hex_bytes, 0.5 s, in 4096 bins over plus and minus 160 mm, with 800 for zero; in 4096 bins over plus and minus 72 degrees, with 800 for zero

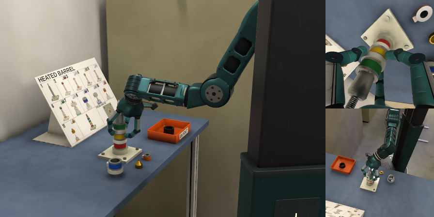R -143 556 1387, -29 93 22, -14 19 -97, 48, tips 0 -38 152, 18 11 148, -33 19 152. Base. Camera 652, 0 32 95, 100 0 0

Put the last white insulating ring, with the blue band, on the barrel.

97F9CE5DB7EA8257ED8868007D28008B48638267DD818801800800800
